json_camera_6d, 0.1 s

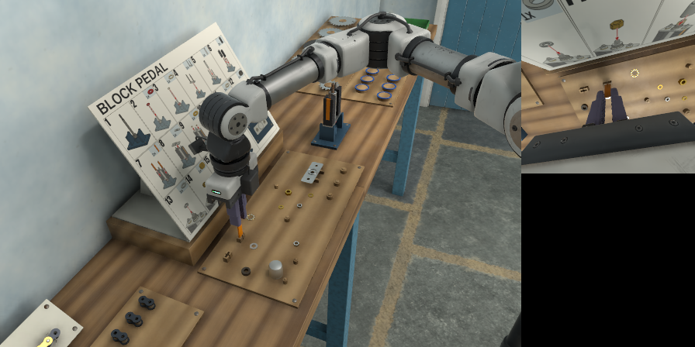R -44 82 846, 7 78 62, 43 -58 69, 12. Camera 643, -7 -79 -61
{"arm": {"position": [-0.044, 0.082, 0.846], "rotation": [-0.898, -0.223, 0.378, 0.434, -0.581, 0.689], "gripper": 0.012}}

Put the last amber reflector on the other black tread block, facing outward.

{"arm": {"position": [-0.043, 0.064, 0.835], "rotation": [-0.891, -0.234, 0.389, 0.450, -0.574, 0.685], "gripper": 0.007}}
